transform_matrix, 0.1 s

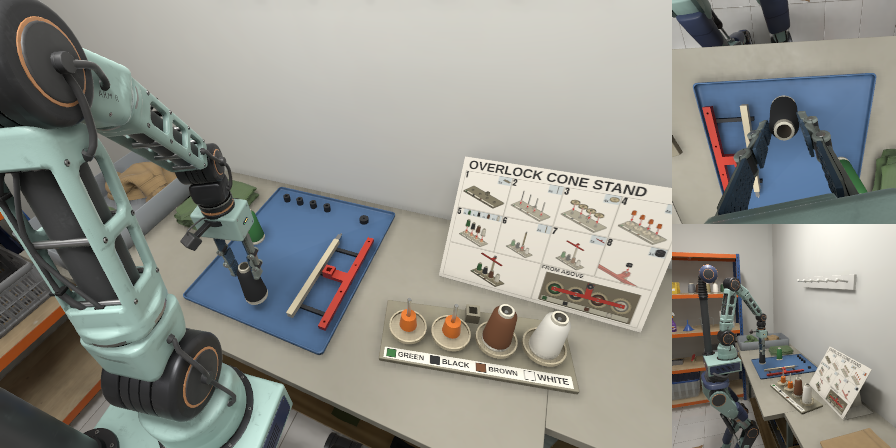R 327 97 151, 0 1 -100, -5 100 1, 43. Base. Camera -94 -318 757, 67 29 -68, 29 -95 -11
matrix: -0.998 -0.055 0.004 0.327 -0.055 0.998 0.008 0.097 -0.004 0.008 -1.000 0.151; gripper: 0.043
base: 0.000 0.000 0.000

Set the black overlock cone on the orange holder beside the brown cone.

matrix: -1.000 0.008 0.001 0.330 0.008 1.000 -0.001 0.048 -0.001 -0.001 -1.000 0.175; gripper: 0.037
